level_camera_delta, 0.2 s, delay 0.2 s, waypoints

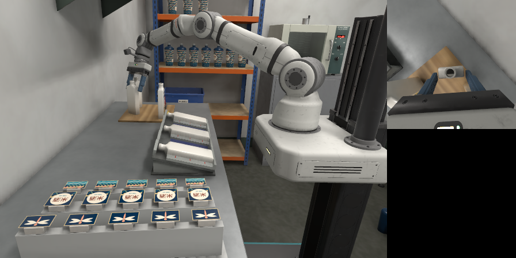R -275 251 1205, -22 91 -34, -82 1 57, 69. Base. Camera 383, 1 35 94, 100 -2 0

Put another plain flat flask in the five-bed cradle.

R500500500500500500460 B500500500
